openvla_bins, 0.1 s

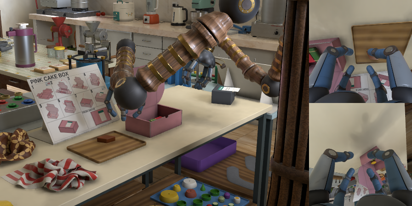R 192 -98 2269, -40 91 3, -52 -20 -83, 65, tips 0 -42 179, 42 0 179, 0 43 179, -42 0 179. L -128 45 1932, -4 95 32, -3 32 -95, 67, tips 0 43 179, 43 0 179, 0 -44 179, -43 0 179. Base. Camera 734, 0 -96 -29

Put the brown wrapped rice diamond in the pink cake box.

128 128 128 128 128 128 86 128 128 128 128 128 128 128 128 128 128 128 128 115 130 126 126 149 134 88 128 128 128 128 128 128 128 128 128 128 128 128 128 128 128
